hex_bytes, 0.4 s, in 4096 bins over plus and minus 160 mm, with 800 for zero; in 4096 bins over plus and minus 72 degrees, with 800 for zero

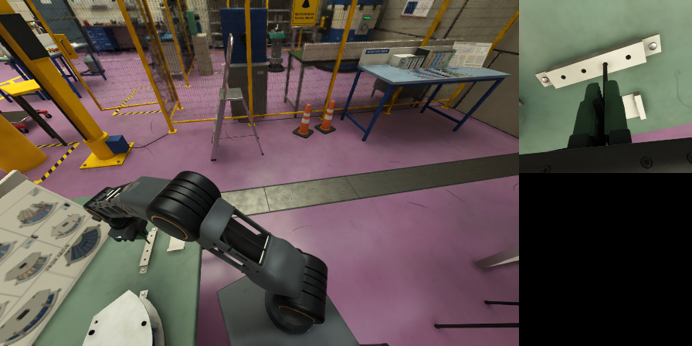R -421 587 280, 1 100 0, -2 0 100, 4. Base. Camera 674, 0 71 71, 100 0 0

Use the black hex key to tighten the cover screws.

7FC7FD86F800800800FF6800800800
